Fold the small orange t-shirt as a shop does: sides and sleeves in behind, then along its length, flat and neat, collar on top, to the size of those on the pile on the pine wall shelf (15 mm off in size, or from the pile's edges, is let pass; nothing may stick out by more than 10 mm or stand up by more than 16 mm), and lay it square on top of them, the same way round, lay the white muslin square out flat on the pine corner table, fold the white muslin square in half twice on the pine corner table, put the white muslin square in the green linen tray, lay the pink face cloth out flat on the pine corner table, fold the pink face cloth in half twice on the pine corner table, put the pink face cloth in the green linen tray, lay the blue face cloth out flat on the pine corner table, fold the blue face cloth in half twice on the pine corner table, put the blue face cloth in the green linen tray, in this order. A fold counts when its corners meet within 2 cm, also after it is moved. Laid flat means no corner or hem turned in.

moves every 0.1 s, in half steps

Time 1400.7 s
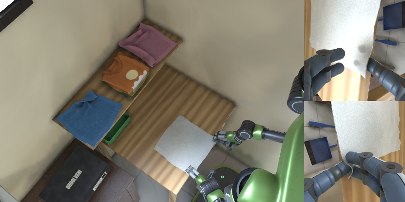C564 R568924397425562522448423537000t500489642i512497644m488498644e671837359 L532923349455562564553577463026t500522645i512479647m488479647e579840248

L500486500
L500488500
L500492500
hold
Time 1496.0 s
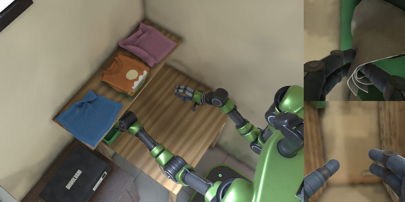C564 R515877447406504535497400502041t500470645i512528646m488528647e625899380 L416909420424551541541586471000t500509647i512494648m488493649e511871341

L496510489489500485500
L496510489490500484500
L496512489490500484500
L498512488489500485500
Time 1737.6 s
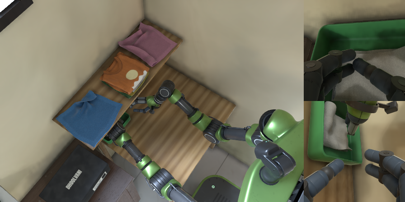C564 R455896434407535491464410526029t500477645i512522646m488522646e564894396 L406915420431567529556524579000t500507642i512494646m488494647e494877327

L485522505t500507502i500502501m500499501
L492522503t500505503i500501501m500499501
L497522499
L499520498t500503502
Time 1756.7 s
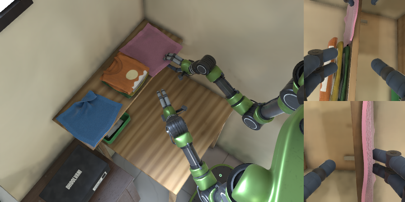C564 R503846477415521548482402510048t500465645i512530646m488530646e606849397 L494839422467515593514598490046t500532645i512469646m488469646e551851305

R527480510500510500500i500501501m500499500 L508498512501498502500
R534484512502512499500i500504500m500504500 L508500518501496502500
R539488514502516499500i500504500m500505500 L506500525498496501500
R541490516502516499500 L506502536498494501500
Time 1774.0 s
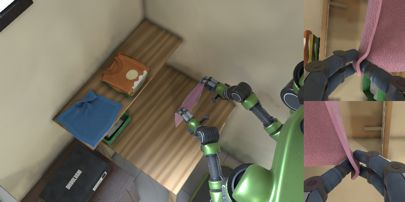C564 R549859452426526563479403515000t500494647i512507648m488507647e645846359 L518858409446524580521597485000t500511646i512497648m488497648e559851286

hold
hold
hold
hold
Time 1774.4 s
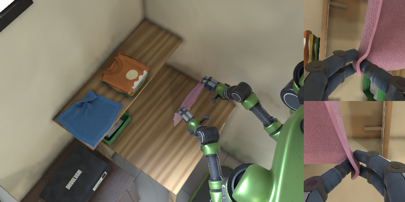C564 R549859452426526563479403515000t500494647i512507648m488507647e645846359 L518858409446524580521597485000t500511646i512497648m488497648e559851286

hold
hold
hold
hold
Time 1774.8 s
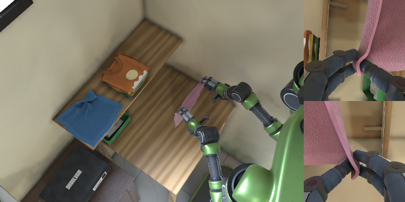C564 R549859452426526563479403515000t500494647i512507648m488507647e645846359 L518858409446524580521597485000t500511646i512497648m488497648e559851286

hold
hold
hold
hold
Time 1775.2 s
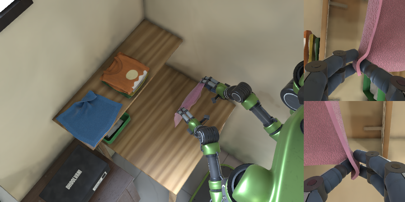C564 R549859452426526563479403515000t500494647i512507648m488507647e645846359 L518858409446524580521597485000t500511646i512497648m488497648e559851286

hold
hold
hold
hold
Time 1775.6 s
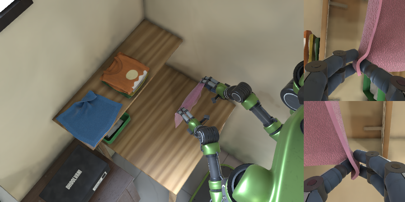C564 R549859452426526563479403515000t500494647i512507648m488507647e645846359 L518858409446524580521597485000t500511646i512497648m488497648e559851286

hold
hold
hold
hold
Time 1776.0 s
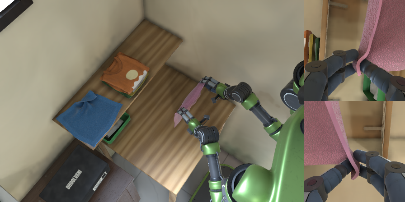C564 R549859452426526563479403515000t500494647i512507648m488507647e645846359 L518858409446524580521597485000t500511646i512497648m488497648e559851286

hold
hold
hold
hold
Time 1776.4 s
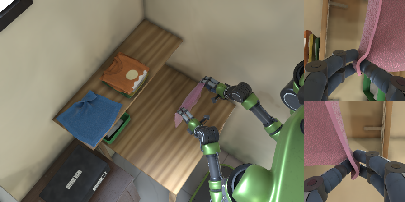C564 R549859452426526563479403515000t500494647i512507648m488507647e645846359 L518858409446524580521597485000t500511646i512497648m488497648e559851286

hold
hold
hold
hold
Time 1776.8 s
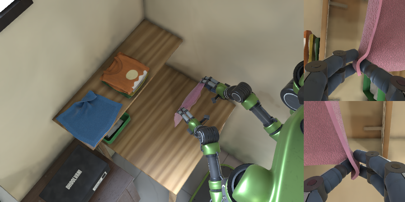C564 R549859452426526563479403515000t500494647i512507648m488507647e645846359 L518858409446524580521597485000t500511646i512497648m488497648e559851286

hold
hold
hold
hold
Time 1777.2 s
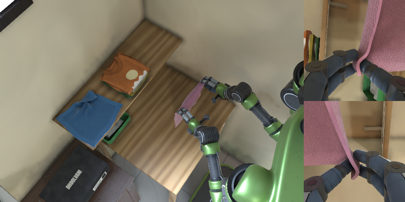C564 R549859452426526563479403515000t500494647i512507648m488507647e645846359 L518858409446524580521597485000t500511646i512497648m488497648e559851286

hold
R484498491498496501500 L483498489
R466498482499490503500 L466498482501498502500
R452498476499486503500 L451498474
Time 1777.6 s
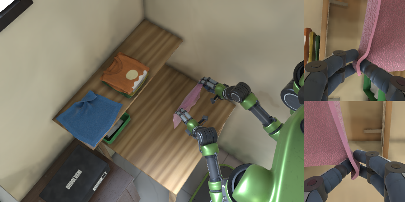C564 R546858450425525561479403515000t500494647i512507648m488507647e645846360 L515858408446524580521597485000t500511646i512497648m488497648e560851285

R447498474499484503500 L446498472501496502500
R445498474497484503500 L444498471501496502500
R445496474498484505500 L444498471501496502500
R443498475498484505500 L442498473
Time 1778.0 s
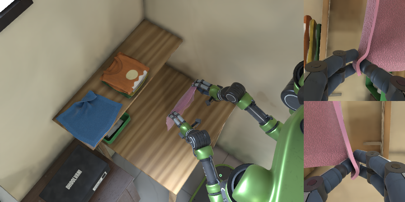C564 R538858447420525555480403514000t500494647i512507648m488507647e643848365 L507858404444523580520597486000t500511646i512497648m488497648e561851284

R443498475497486503500 L443498475501496502500
R442498479497486503500 L440498478
R441498482499486503500 L439498481
R439500487499486503500 L437500483
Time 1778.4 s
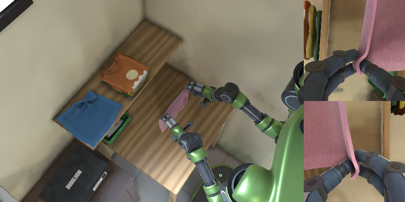C564 R528858443415524547480403514000t500494647i512507648m488507647e640849370 L496857400443523579520597486000t500510646i512497648m488497648e562851284

R437502490499486503500 L437500488498498501500
R437502490496486501500 L437502488
R438500492496488501500 L437500490
R438500492496488501500 L437500490501498502500
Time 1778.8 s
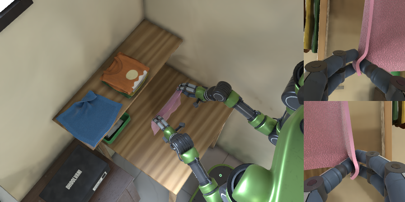C564 R517859442412524541480403514000t500494647i512507648m488507647e634851375 L486858399442523578520597486000t500510646i512497648m488497648e561851288

R438500492499488503500 L437500490
R441504493499488503500 L439504489
R444508491498488501500 L442508490500498500500
R451514493496488501500 L448514490
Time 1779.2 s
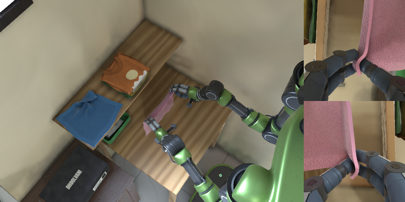C564 R508860441409523535480403514000t500494647i512507648m488507647e627851380 L477859398442523578520597486000t500510646i512497648m488497648e559852292

R458520493496490499500 L457520491497498499500
R468526494 L468526492
R480532490497494499500 L480532490497500497500
R497536484497496497500 L497538484
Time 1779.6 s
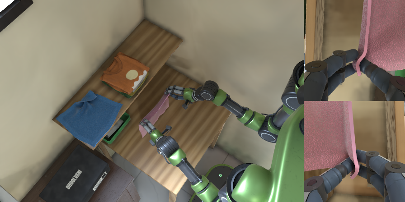C564 R503864440408525531479403515000t500494647i512507648m488507647e623852382 L471863396442524577521597485000t500511646i512497648m488497648e557852294

R512538479497496497500 L512540479496500495500
R527540474496498495500 L527542474
R538542470496498495500 L538542468496500495500
R548544467496498495500 L545542466496500495500
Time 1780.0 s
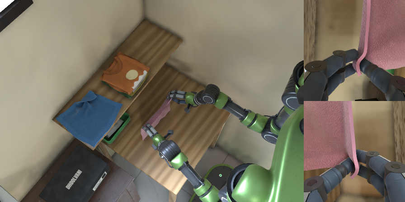C564 R506871436408527529477404517000t500494647i512507648m488507647e626852380 L475870393442527577523596483000t500511646i512497648m488497648e560852290

R549542464496498493500 L549542464496500493500
R551544464496500493500 L551542464496500493500
R551544464494500494500 L551542464495500491500
R553544463494498494500 L551544464495500491500
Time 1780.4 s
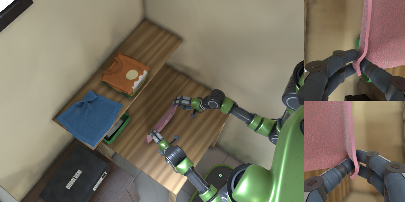C564 R514878430409531528473406519000t500494647i512507648m488507647e634851376 L483877387444532576527594481000t500511646i512497648m488497648e566851284

R553542463493498492500 L553544463495500491500
R553542463493498492500 L553544463493500492500
R553544463493498492500 L553544463493500492500
R553546463493498492500 L552546461493500492500
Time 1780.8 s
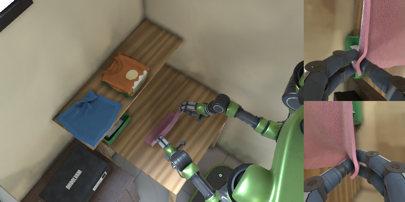C564 R522885425410536526469408523000t500494647i512507648m488507647e641849372 L491884382445537575531592478000t500511646i512497648m488497648e570850278

R553546463492498490500 L550546462492500490500
R553548463492498490500 L550548462492500490500
R551548464492498488500 L551548464492500488500
R553550463492498488500 L551550464492500488500
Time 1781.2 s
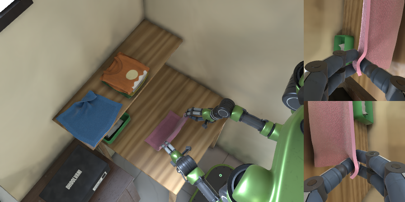C564 R530893419412542523464411526000t500494647i512507648m488507647e647847369 L499892376447543573537589474000t500511646i512497648m488497648e574848272

R551550464492500488500 L551550464492500488500
R551548464492500488500 L551550464492500490500
R549548464492500490500 L549548464492500490500
R548546467492498490500 L548546467492500490500
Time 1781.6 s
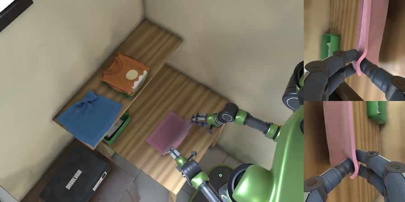C564 R538900413415549521458414530000t500494647i512507648m488507647e652845366 L506900370450549571542586470000t500511646i512497648m488497648e577846267

R544544468492498490500 L544544468492500490500
R541542471492498490500 L541542471492500490500
R539540472492500490500 L539540472494500489500
R539538472492500490500 L539540472494500489500
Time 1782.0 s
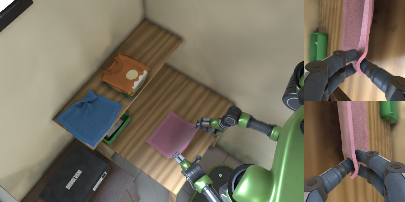C564 R545907409418554518454418533000t500494647i512507648m488507647e656844364 L513907366453554569546582467000t500511646i512497648m488497648e578845263

R539538472493500492500 L539538472494500489500
R538536474493500492500 L537538473492500490500
R536536475495500491500 L536536475493500492500
R532534476495500491500 L530534477494500494500
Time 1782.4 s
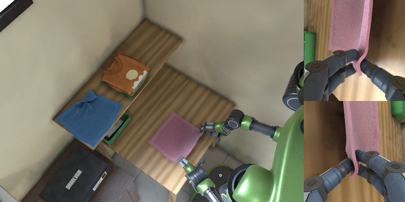C564 R550913405420558517450421536000t500494647i512507648m488507647e659842363 L519913362455559567550579464000t500511646i512497648m488497648e578843260

R529532480496500493500 L528532478496500493500
R528530482496500493500 L527530480496500493500
R526528483496500493500 L525528481496500493500
R524526483496500495500 L524526483496500495500
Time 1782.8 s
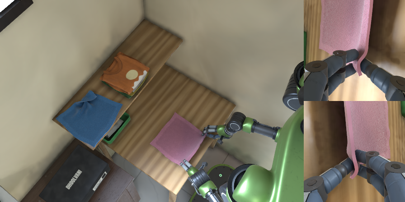C564 R555918402423561515447424538000t500494647i512507648m488507647e660841363 L523918358457562566553576463000t500511646i512497648m488497648e578843258

R522524484496500495500 L522524484496500495500
R517518488 L515518489
hold
hold
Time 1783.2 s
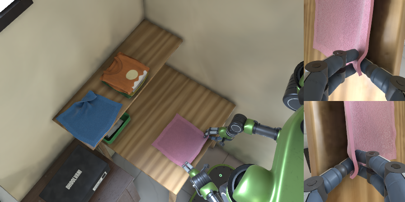C564 R557921400424563514446425539000t500494647i512507648m488507647e662841363 L525920357458564565554575462000t500511646i512497648m488497648e578842257

L502502499
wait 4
R499500503 L501500502
L499500503
hold
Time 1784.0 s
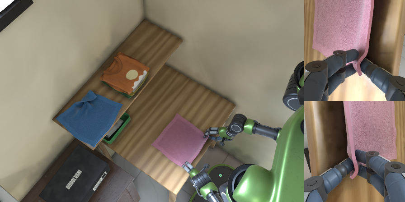C564 R557921400424563514446425539000t500494647i512507648m488507647e661841363 L525921357459564565554575462000t500511646i512497648m488497648e578842257

L499500503
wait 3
R499498503t500511494i500491495m500493496 L500498500t500489495i500507496m500507496
R497496503t500497498i500504498m500505499 L499496503t500502498i500493499m500493499
R495494504t500480499i500519499m500519500 L497496503t500516499i500479499m500479499
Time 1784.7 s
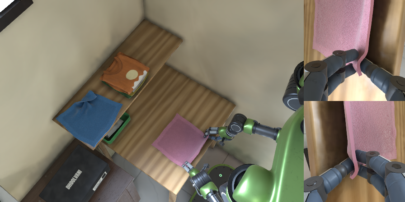C564 R557921400424563514446425539000t500494646i512507647m488507647e661841363 L525920357459564565554575462000t500510646i512496647m488497647e578842257

R493494504t500475500i500524500m500523500 L495494504t500521500i500475500m500475500
R493492504t500477500i500522500m500522500 L495494504t500520501i500476500m500476500
R493492504t500488500i500512500m500512500 L495494504t500511500i500486500m500486500
R497496503t500490500m500505500 L497496503t500509500
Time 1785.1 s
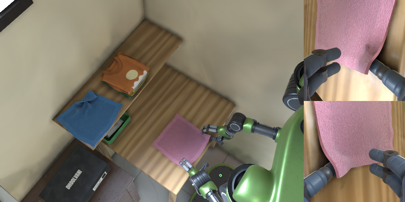C564 R556919401423563514446425538039t500473645i512530647m488530647e660841363 L524919358458564565554575462038t500527645i512471647m488471647e578842257

R497496503t500491500i500501500m500501500
R497496503 L496496501t500508501
R497496503t500493501 L496496501t500508501
R497496503t500494501 L497496503
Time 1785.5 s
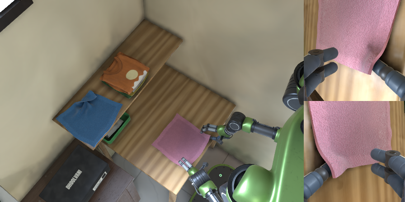C564 R555918402424563514446425539045t500468645i512531647m488531647e660842363 L524918358459564565554575462044t500531645i512469647m488469647e578843258

R497496503 L497496503
R495496504 L497496503
R493494504 L497496503
R493494504 L495496504
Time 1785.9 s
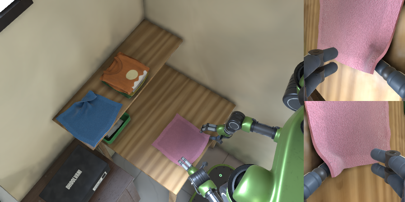C564 R554918402424563514446426539049t500465645i512531647m488531647e659842363 L523918359459564565554575462048t500534645i512469647m488469647e578843258

R495494504t500499501 Lt500502501
R504496499t500502500 L504498499t500500501
R512498492t500504500 L512498492
R519500487 L520500485t500498500
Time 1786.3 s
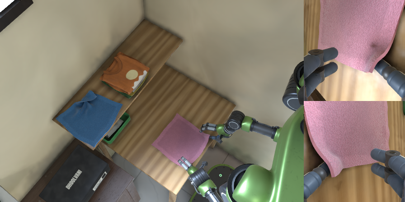C564 R554917402424563514446425539048t500465646i512531647m488531647e659842363 L523917359459564565554574461049t500535646i512469647m488469647e578843258

R524500483t500503500 L522500484t500497500
R526502483 L524500483t500497499
R524502483 L524500483
R524502483 L524500483
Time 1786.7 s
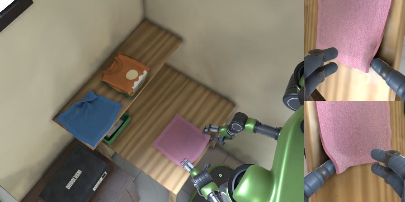C564 R558917400424563514446425539046t500468646i512531647m488531647e663840362 L527917356458564565554575462046t500532646i512469647m488469647e578841254

R524502483 L524500483
R523502482 L522500484
R523502482 L524502483
R524506483 L522506484
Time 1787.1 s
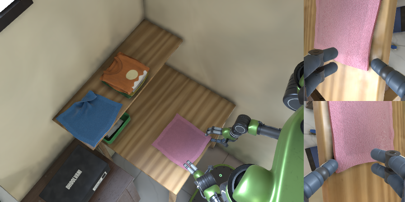C564 R561917397424563514446425539045t500468646i512531647m488531647e667838361 L531917354458564565554575462045t500532645i512469647m488469647e577839250

R522512484501500502500 L522512484501502502500
R522516484501500504500 L522516484503500503500
R522518484 L522518484
R523518486503500503500 L523518486503500503500
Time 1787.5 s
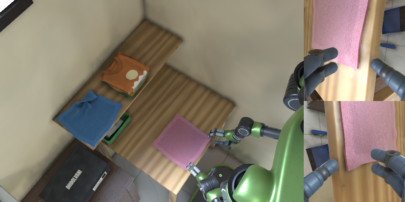C564 R565919395423562515447424538045t500468646i512531647m488531647e670836361 L534919351458563566553576462045t500532645i512469647m488469647e574838246

R523520486503500503500 L520518485
L515514489
R509508495
hold
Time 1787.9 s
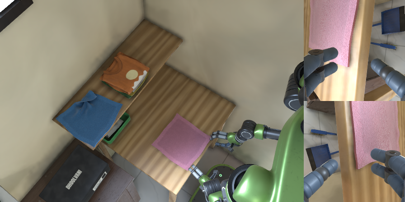C564 R568922393422561516448423537045t500468646i512531647m488531647e673835362 L537922349457562566553576463045t500532645i512469647m488469647e570837244

hold
hold
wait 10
R494500500493500492500 L496500508495500491500
R489500499488500483500 L494498513490502482500
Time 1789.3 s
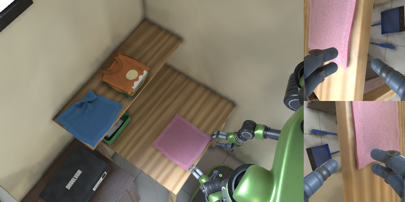C564 R568922393422561515448423537045t500468646i512531647m488531647e672835362 L537922349457562566553576463045t500532645i512469647m488469647e571837244

R484498501483500476500 L489498518485502475500
R482498504480500473500 L489498518482502472500
R482500504480500471500 L488498521481502470500
R482500504479500469500 L487498519481502468500
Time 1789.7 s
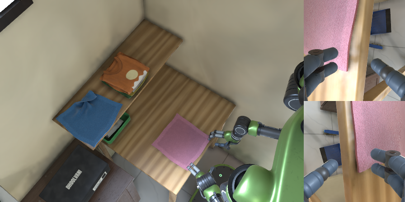C564 R566922393431572509438435544045t500468646i512531647m488531647e666839363 L536922352468573560562564456045t500532645i512469647m488469647e577841253

R482500502479500469500 L486498520481502468500
R482500504480500471500 L487498517483502470500
R486506503 L490502514487502479500
R491510503 L492508509
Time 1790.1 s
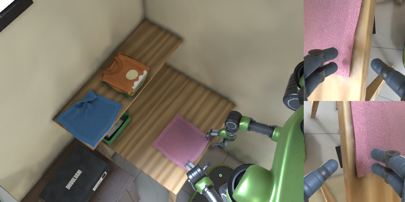C564 R563923393443582501429451550045t500468646i512531647m488531647e657844366 L534922354481582553571549450045t500532645i512469647m488469647e577845263

R496514501496500495500 L496514506
R498516501 L496516501499500498500
R498518501 L496518501
R496518501 L497516503
